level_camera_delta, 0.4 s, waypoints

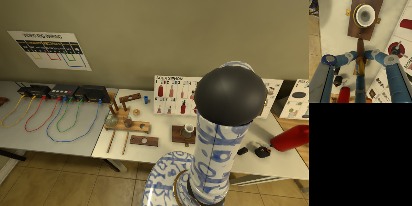R 300 553 344, 0 100 1, 37 -1 93, 16, tips 0 -15 146, 15 9 146, -14 8 146. Base. Camera 1601, 0 77 64, 100 0 0

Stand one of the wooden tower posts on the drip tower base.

R510546498500502499485t500514493i482489489m518490489 B500500500
